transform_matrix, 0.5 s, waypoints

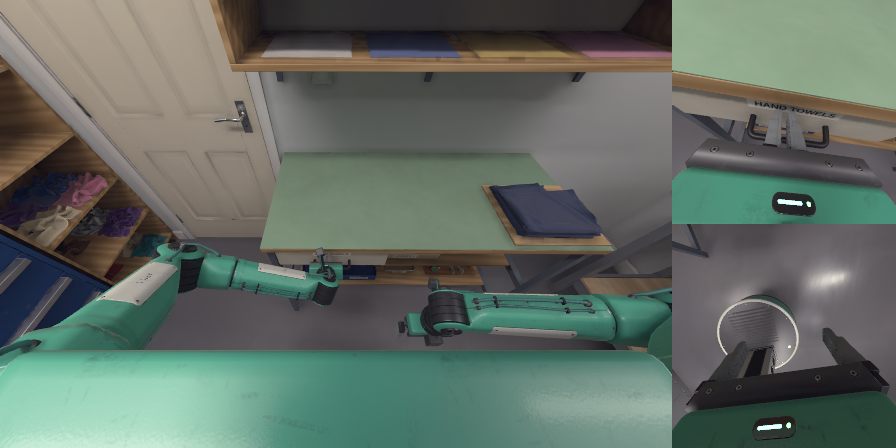R 275 -236 832, 0 0 -100, -1 -100 0, 110. L 550 33 770, 81 0 -59, 0 -100 -1, 8. Base. Head 0 52. Camera 130 -2 1527, 61 0 -79, 0 -100 0
right matrix: 1.000 -0.007 0.000 0.275 -0.007 -1.000 0.000 -0.236 0.000 0.000 -1.000 0.832; gripper: 0.110
left matrix: 0.585 -0.003 0.811 0.550 -0.008 -1.000 0.002 0.033 0.811 -0.007 -0.585 0.770; gripper: 0.008
base: 0.000 0.000 0.000
head: 0.000 0.908

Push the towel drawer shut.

right matrix: 1.000 -0.009 0.007 0.274 -0.009 -1.000 -0.002 -0.236 0.007 0.002 -1.000 0.832
left matrix: 0.575 -0.001 0.818 0.499 -0.007 -1.000 0.004 0.038 0.818 -0.008 -0.575 0.786; gripper: 0.027
